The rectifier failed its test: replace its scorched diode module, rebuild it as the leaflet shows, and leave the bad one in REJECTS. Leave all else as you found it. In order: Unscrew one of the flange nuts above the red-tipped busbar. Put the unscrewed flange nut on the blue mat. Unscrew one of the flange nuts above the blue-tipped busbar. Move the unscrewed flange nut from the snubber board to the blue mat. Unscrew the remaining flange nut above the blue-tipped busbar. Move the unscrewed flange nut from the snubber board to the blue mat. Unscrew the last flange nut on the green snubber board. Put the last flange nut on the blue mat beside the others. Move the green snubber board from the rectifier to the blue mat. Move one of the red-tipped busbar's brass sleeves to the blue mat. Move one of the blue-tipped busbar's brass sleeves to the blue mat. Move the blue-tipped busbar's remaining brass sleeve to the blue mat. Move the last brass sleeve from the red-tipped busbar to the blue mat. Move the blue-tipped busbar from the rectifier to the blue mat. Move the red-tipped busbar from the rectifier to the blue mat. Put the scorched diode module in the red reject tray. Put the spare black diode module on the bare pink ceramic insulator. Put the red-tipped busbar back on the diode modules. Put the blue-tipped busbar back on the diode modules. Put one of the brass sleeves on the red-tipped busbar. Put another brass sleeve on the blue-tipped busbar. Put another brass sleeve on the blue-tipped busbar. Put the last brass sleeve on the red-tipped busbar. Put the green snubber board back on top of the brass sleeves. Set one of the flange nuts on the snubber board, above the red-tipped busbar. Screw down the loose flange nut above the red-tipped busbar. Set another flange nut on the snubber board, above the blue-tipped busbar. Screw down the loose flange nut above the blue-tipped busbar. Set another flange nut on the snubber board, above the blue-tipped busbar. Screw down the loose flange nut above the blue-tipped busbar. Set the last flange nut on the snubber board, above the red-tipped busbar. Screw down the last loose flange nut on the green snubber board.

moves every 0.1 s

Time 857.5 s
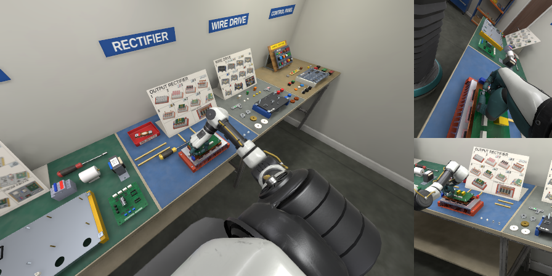C547 R491654365493600496415492449006t517532606i518562608m506544574r490541566l479539560e555614315 E460548

hold
Rt500504500i500495500
Rt500498500i500495500
Rt500500499i500497498
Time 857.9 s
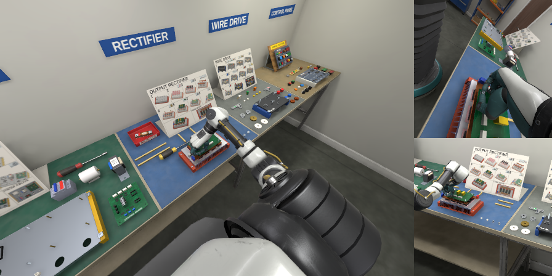C547 R491654365493600496415492449002t517534606i518558609m506544574r490541566l479539560e555614315 E460548

R499499499t501506497i501493496m500500498r500500498l500501498
Rt501511494i502491493m500500497r500500497l501500497
Rt501512494i502489493m500500497l501501497
R500499499500505500500t502513494i503488493m500500497r500500497l501501497
